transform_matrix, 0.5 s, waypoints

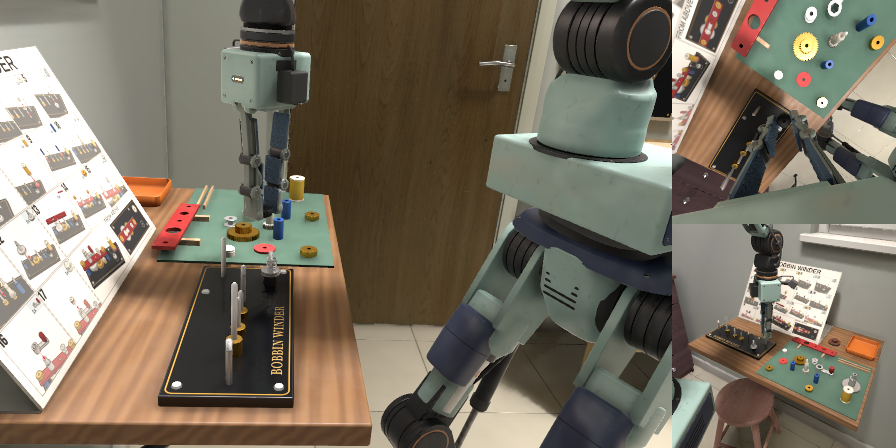R 437 -145 908, 0 0 -100, -90 -44 0, 24. Base. Camera 689 492 1137, -46 -81 -35, -88 47 7
matrix: 0.438 -0.899 -0.001 0.437 -0.899 -0.438 0.001 -0.145 -0.002 0.000 -1.000 0.908; gripper: 0.024
base: 0.000 0.000 0.000

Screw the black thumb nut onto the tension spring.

matrix: 0.726 -0.687 -0.001 0.442 -0.687 -0.726 0.006 -0.100 -0.005 -0.004 -1.000 0.893; gripper: 0.020
